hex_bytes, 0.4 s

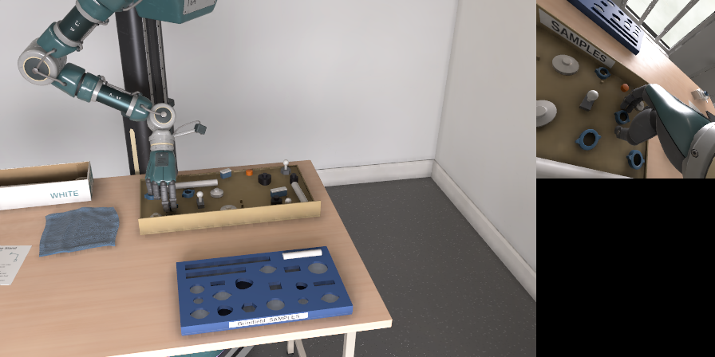R -258 839 1351, 1 100 0, 7 0 -100, 36, tips 15 22 124, 24 72 125, 6 72 125, -10 40 66, -22 39 59. Base. Camera 1600, 0 49 87, 100 0 0

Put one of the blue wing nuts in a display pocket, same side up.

7FE804803800800800BF07FE84F8008007C08008007AF801800800800800800800800800800
